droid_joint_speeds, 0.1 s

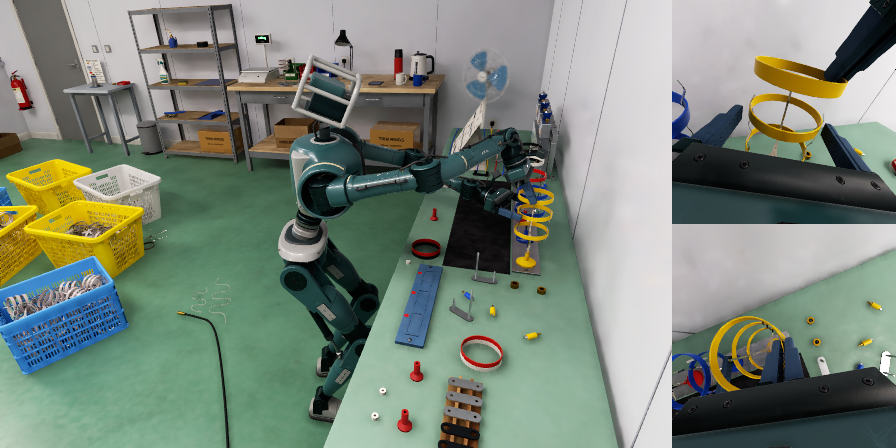R joints 103 13 -93 50 74 -85 60, 688 -164 270, 44 -22 -87, -41 -91 2, 4. L joints 73 10 -84 65 -11 -15 86, 694 -100 199, 77 -63 -9, -63 -77 1, 110. Torso joints 361. Base. Camera 224 -1456 887, -11 87 -47, 99 9 -6

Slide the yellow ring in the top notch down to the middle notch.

[-0.03, -0.02, 0.00, -0.05, -0.02, 0.04, -0.02, 1.00, 0.03, -0.35, 0.08, -0.61, -0.04, 0.27, -0.02, 0.00, 0.000, 0.000, 0.000, 0.00]
